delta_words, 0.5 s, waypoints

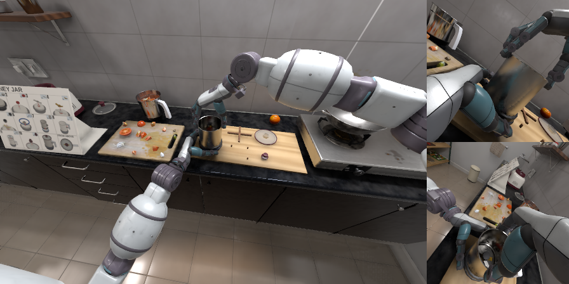R -14 384 475, 0 100 -1, -97 0 26, 99, tips 21 -1 154, 34 120 157, 9 117 154. L -18 506 460, 86 31 41, 39 14 -91, 118, tips 24 -4 156, 38 -152 142, 7 -132 154. Base. Head 10 47. Camera 547, 0 73 68, 100 0 0

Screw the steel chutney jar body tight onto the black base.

R down 2 away 1 cw 40 close 15t502549497i498482503m500474497 L down 1 tipaway 0 close 15t497476500i500500500m501525501 B500500500
